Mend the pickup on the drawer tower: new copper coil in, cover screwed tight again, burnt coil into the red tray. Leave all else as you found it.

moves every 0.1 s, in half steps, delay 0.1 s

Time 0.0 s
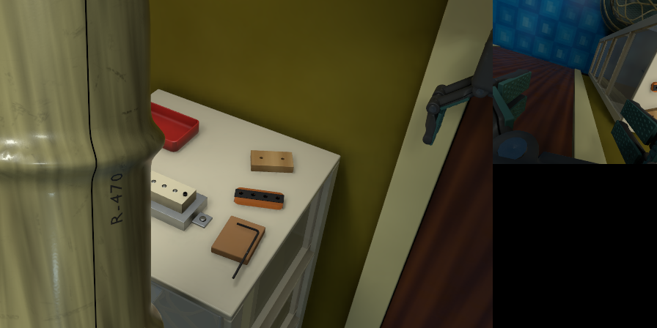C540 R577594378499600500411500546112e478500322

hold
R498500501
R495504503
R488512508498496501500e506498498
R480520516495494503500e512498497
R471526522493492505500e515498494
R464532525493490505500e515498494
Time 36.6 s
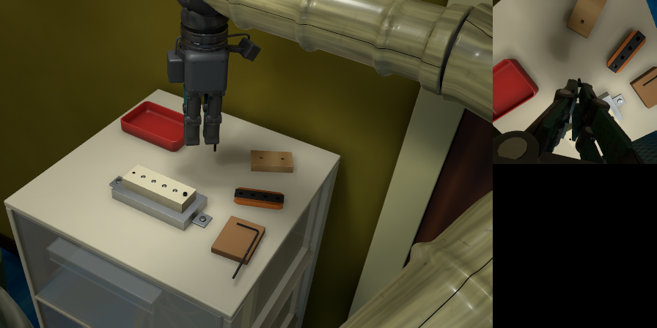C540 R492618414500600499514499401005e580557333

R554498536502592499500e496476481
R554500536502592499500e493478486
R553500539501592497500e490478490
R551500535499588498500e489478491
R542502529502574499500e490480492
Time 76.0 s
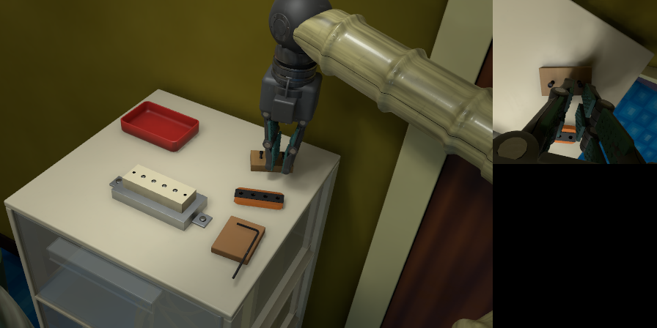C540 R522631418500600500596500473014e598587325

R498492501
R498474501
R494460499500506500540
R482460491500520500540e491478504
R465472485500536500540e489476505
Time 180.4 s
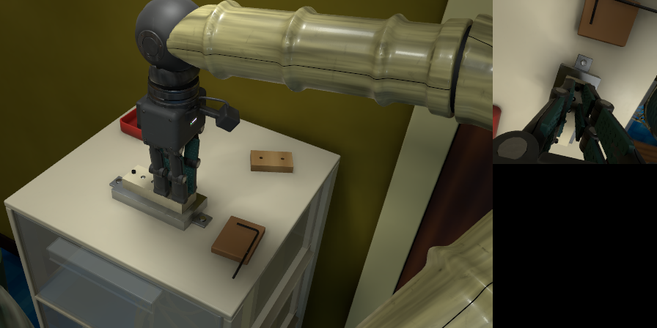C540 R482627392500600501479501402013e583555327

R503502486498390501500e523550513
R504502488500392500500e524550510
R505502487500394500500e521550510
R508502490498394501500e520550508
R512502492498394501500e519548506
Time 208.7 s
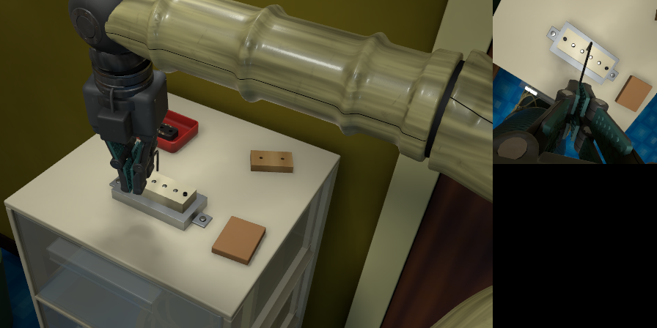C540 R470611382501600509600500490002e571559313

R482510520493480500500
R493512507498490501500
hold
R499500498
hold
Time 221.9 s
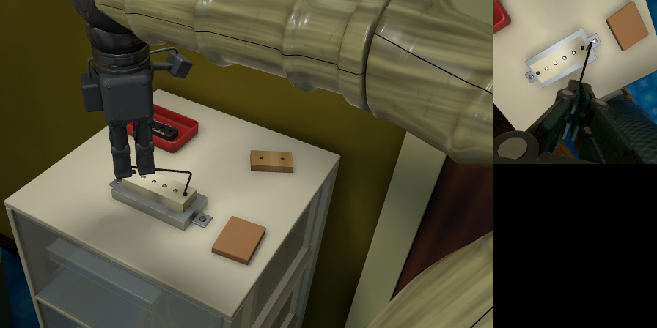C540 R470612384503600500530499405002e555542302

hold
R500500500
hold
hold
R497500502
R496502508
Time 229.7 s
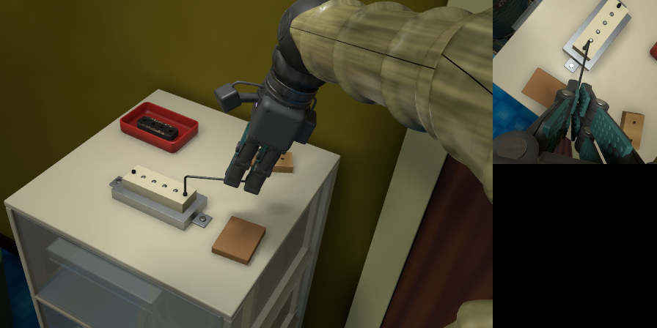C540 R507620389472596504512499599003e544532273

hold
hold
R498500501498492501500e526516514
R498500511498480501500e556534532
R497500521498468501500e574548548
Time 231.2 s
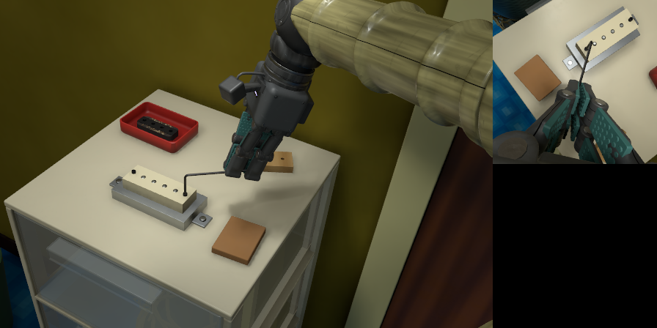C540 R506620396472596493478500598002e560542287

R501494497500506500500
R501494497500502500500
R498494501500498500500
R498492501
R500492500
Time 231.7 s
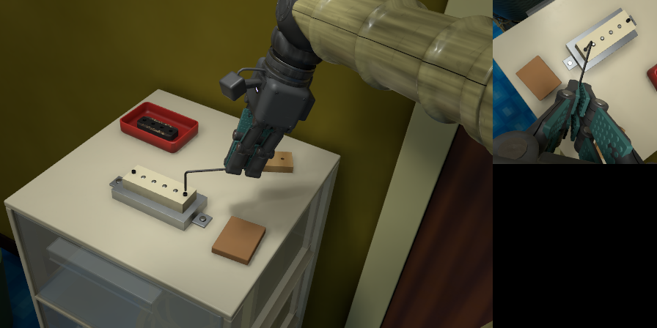C540 R507618396472596494480500598002e559542286

R500494500
hold
hold
R492500510500480500500
R486500519500460500500
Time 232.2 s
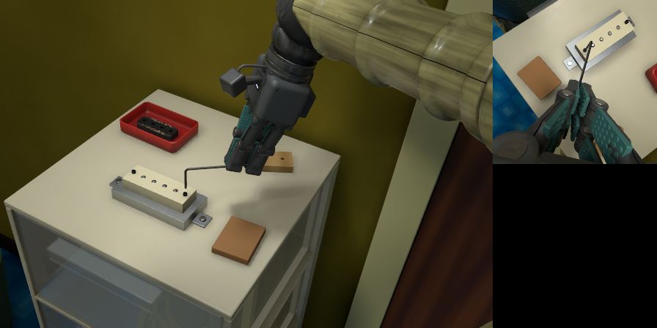C540 R506617396472596493474500597002e560542288

R479500534500436500500e510524575
R472496541502418499500e508530596
R470500545500414500500e499530598
R473502538500424500500e493524585
R481514525500446500500
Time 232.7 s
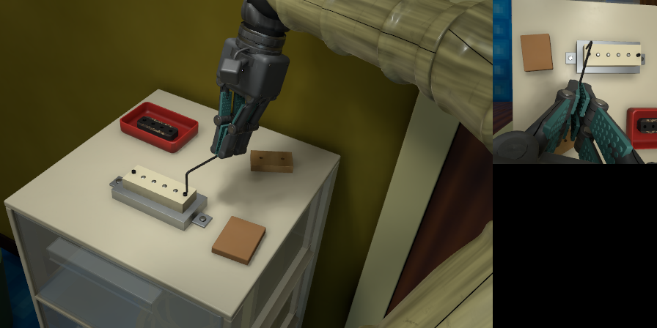C540 R500617406483596477419500559002e560549311

R489524515500468500500
R491528508501486502500
R490522507
R481516508
R473512514
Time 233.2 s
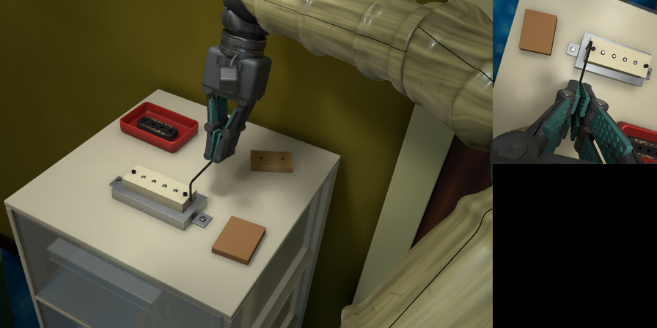C540 R497623409487596475411499546003e559551318

R470514516
R473516514e489504522
R484496509e493502512
R494474502500500500500e494496499
R500460493501488497500
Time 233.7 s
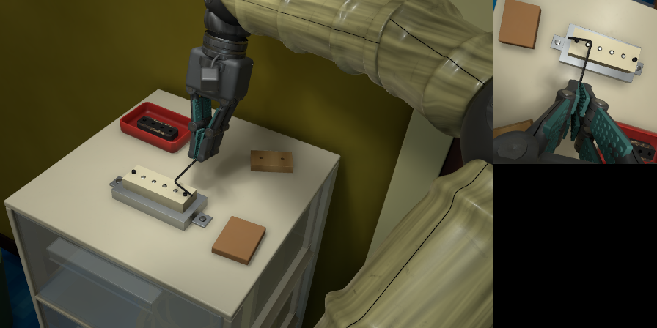C540 R491623412487596475411500546002e556551322

R505464482499470496500
R511480470498450494500
R514494461499432491500e515508497
R519500453502418489500e522512493
R520504448501408487500e526512482
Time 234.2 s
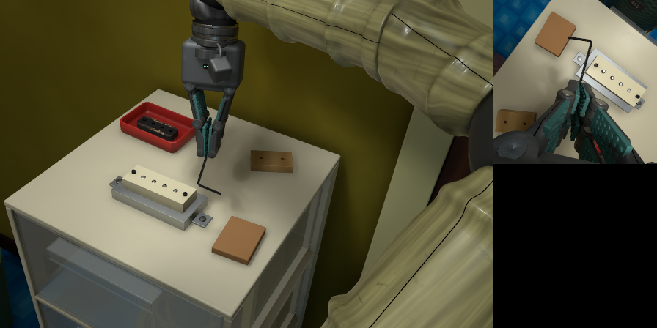C540 R495618404507596474400506497002e558551319

R519500443504404488500e533512470
R519500446507404488500e542516462
R520500448509406492500e552524452
R521502449509406492500e561532444
R520502448510406493500e570542435
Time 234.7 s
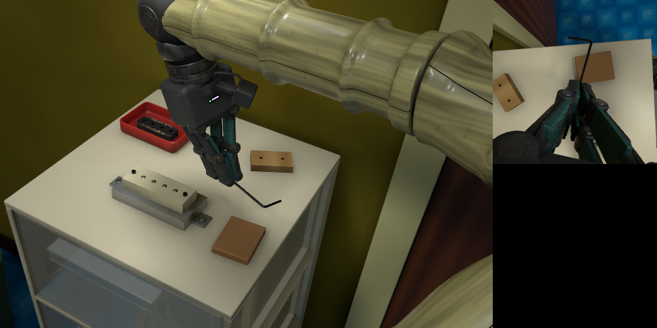C540 R500618389531595499441518421002e570557308

R517502447511404498500e578556427
R517502447512404499500e586572420
R517502447513404501500e588586413
R517502447512404504500e588600408
R515500448510406508500e582612407
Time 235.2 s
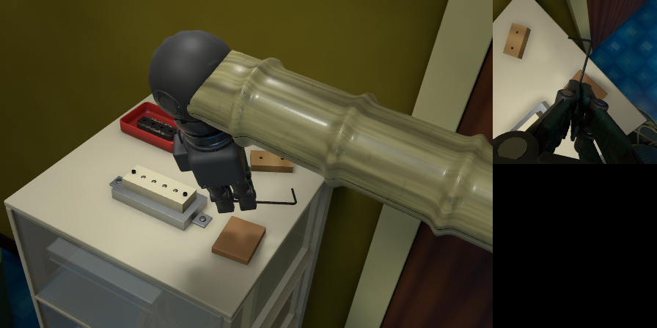C540 R505619375516592534524530408002e593577285

R515500451508410509500e572614410
R513502452508412509500e558612414
R511504456506418508500e544600426
R510508462504430509500e530586441
R505524475501446509500
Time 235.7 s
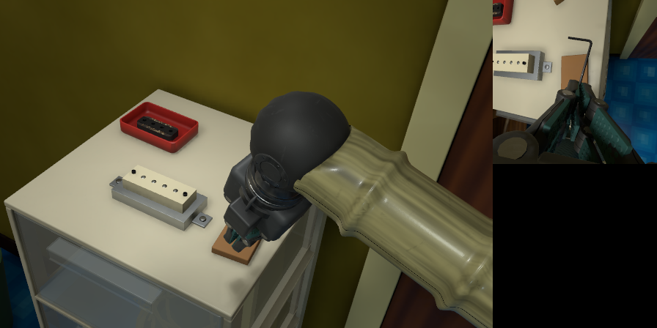C540 R509620362480589540579539452002e607604264

R498544487499464506500
R494554499499482503500
R492550506
R493538507500498500500
R493526507
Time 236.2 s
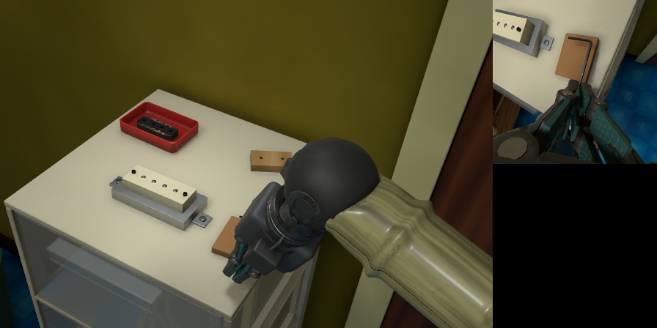C540 R508632361471589536585541466002e609612261

R496514505
R498504501500502500510
R498500501500500500505
R498500501500500500500
hold
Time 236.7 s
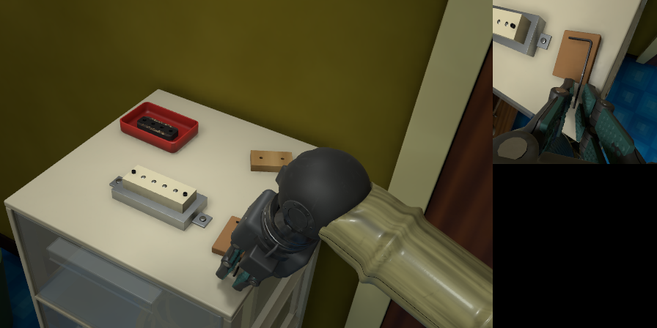C540 R507634362471589536585541466011e609612262

hold
hold
R505482494
R509464484499500498540
R503452476494498495540e493480507
R492446474487496487540
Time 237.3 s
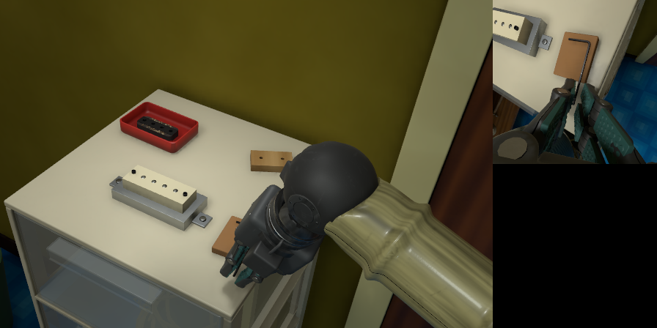C540 R509629360472589536585540466025e609611261

R481436469476496480524
R473428460470494474500
R466424458466494472500
R469428458466496472500
R476442468473498478500e459426557
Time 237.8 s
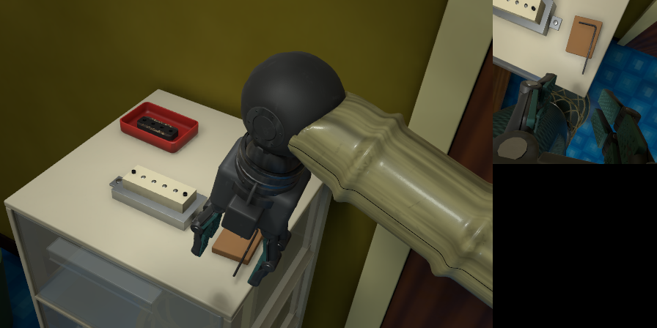C540 R503611350490599513592514463060e600588276

R483460478480500485500
R492480488487500492500
hold
hold
hold
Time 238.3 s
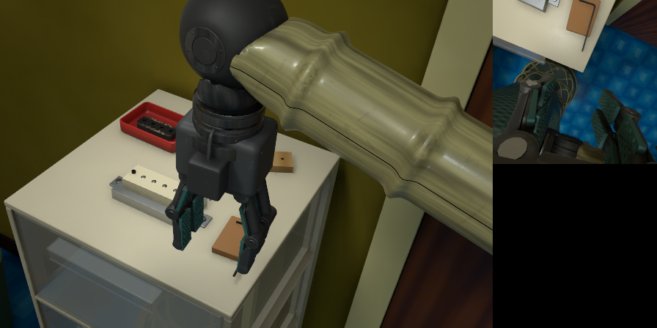C540 R500604346500600500593500463060e596581281

hold
hold
R498500501
hold
hold
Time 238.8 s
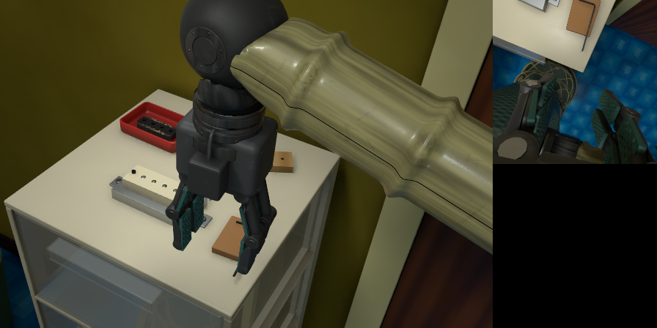C540 R500604346500600500593500463060e596581281

R498500501
hold
hold
hold
hold
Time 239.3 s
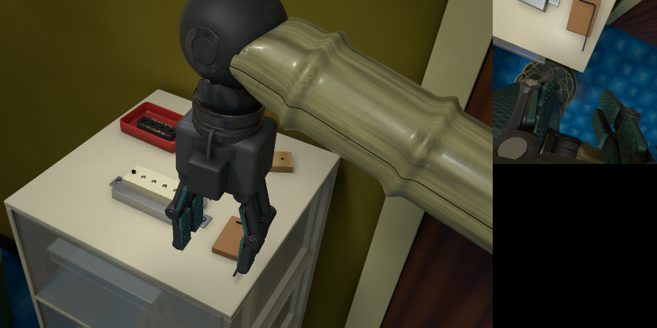C540 R500604346500600500593500463060e596581282

done
